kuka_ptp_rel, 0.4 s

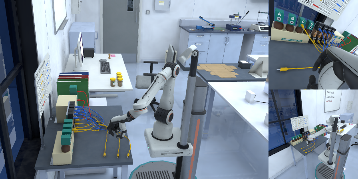R joints -46 -13 132 -66 70 95, 444 197 82, 14 9 -99, 76 -64 5, 5, tips 24 47 155, 25 86 157, 9 62 105, -14 57 94, -31 56 85. Torso joints 347. Base. Camera 560 1735 1109, -14 -91 -40, -99 13 4

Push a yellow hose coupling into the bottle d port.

PTP_REL {A1 -9.02, A2 -5.73, A3 7.82, A4 2.79, A5 -5.72, A6 -2.29}
GRIP(4.3)
